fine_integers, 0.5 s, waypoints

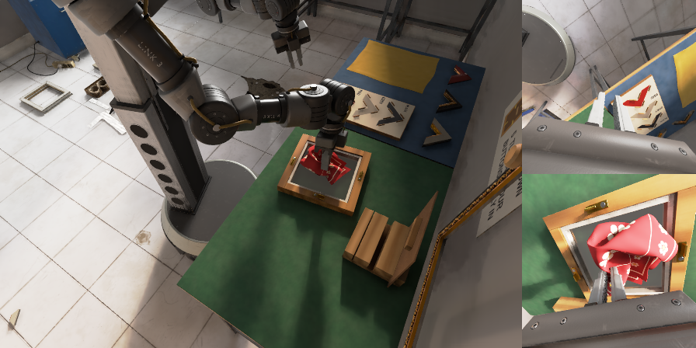R 493 -107 60, 6 -24 -97, 18 96 -23, 8. L 337 227 151, 21 11 -97, 87 44 24, 16. Base. Camera 480 -647 741, -19 55 -81, 96 26 -5
49327,-10668,6029,2664,30304,-3615,799,33691,22677,15094,15729,25569,3137,1633,0,0,0

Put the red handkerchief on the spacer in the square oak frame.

48961,-13428,3052,2630,30739,-4040,575,33676,22652,15103,15730,25569,3141,1688,-5,0,-4
